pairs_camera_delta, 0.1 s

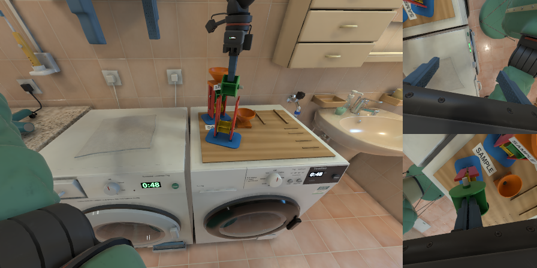R 99 -189 443, 1 79 61, 35 -57 74, 1. L -111 -159 209, 0 79 61, -35 58 -74, 110. Head 21 37. Camera 1243, 0 -79 -61

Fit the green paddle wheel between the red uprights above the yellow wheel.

R: position x=+0 y=+0 z=+0 rotation rx=+0.1 ry=+0.2 rz=+0.3 grip=-1 | L: position x=+0 y=+0 z=+0
